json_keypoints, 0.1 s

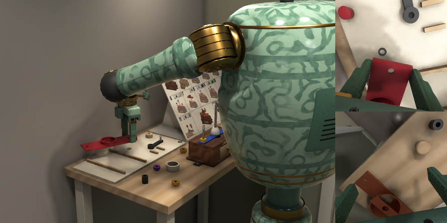R 446 -332 111, 1 -1 -100, 14 99 0, 106. L 531 236 68, 0 0 -100, -100 5 0, 58. Base. Camera -888 939 697, 81 -49 -32, -52 -85 0
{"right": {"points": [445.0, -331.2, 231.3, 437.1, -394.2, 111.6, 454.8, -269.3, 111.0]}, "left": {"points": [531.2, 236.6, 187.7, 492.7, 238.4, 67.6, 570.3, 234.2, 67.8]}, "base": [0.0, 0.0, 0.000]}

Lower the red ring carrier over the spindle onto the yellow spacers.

{"right": {"points": [444.8, -331.1, 231.3, 437.0, -394.2, 111.6, 454.7, -269.3, 111.1]}, "left": {"points": [520.7, 225.5, 200.2, 487.5, 232.6, 80.3, 553.6, 218.4, 80.2]}}
